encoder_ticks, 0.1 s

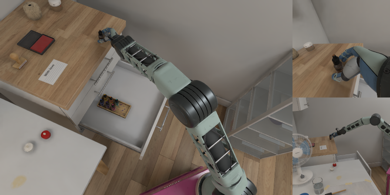R joints -25 42 -14 74 -1 1 79, 1144 211 903, 50 66 -56, 79 -61 0, 48, tips 13 10 105, 20 70 105, 5 70 105, -9 34 55, -18 33 50. Camera 428 324 1631, 39 -24 -89, -37 -92 9
1762,2529,1892,2891,2034,2062,2950,48,13,10,105,20,70,105,5,70,105,-9,34,55,-18,33,50

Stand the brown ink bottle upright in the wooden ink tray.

1761,2529,1891,2891,2035,2062,2951,52,13,7,105,20,71,105,5,71,105,-9,34,55,-18,33,51
